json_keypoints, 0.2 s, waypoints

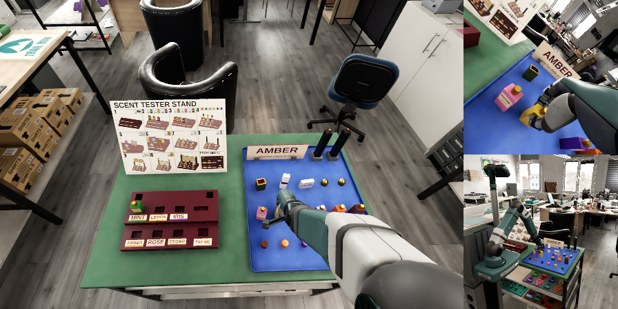R 130 542 58, 2 0 -100, 13 99 0, 20, tips 15 29 125, 21 63 126, 4 64 125. Base. Head 87 53. Camera -56 248 776, 3 61 -80, 100 -5 0
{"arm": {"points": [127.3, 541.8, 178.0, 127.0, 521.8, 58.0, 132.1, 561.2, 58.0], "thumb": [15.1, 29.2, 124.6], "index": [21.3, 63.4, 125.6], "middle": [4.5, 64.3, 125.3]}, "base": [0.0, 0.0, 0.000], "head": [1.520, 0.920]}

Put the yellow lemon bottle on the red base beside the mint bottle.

{"arm": {"points": [127.5, 541.8, 177.9, 128.2, 530.4, 57.9, 131.0, 552.6, 57.9], "thumb": [17.1, 48.2, 118.6], "index": [20.3, 52.4, 121.6], "middle": [4.5, 59.3, 123.3]}, "base": [0.1, 0.0, 0.000]}
